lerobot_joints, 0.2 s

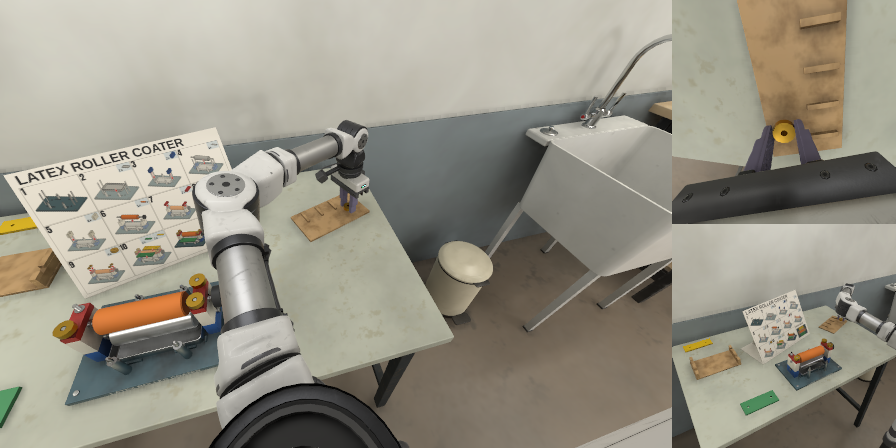R joints -15 97 99 71 81 83 10, 829 -219 44, 1 0 -100, 91 41 1, 29. Torso joints 606. Base. Head -15 45. Camera 248 -21 580, 68 -19 -71, -27 -96 0
{"j1.pos": -14.6, "j2.pos": 96.6, "j3.pos": 99.1, "j4.pos": 71.3, "j5.pos": 81.4, "j6.pos": 83.1, "j7.pos": 10.1, "grip.pos": 26, "t1.pos": 605.7, "forward.pos": 0.0, "left.pos": 0.0, "turn_left.pos": 0.0, "pan.pos": -15.4, "tilt.pos": 45.2}

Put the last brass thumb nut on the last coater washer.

{"j1.pos": -22.2, "j2.pos": 98.9, "j3.pos": 98.9, "j4.pos": 79.8, "j5.pos": 80.0, "j6.pos": 82.4, "j7.pos": -9.5, "grip.pos": 15, "t1.pos": 605.7, "forward.pos": -0.1, "left.pos": 0.0, "turn_left.pos": 0.0, "pan.pos": -15.4, "tilt.pos": 45.2}
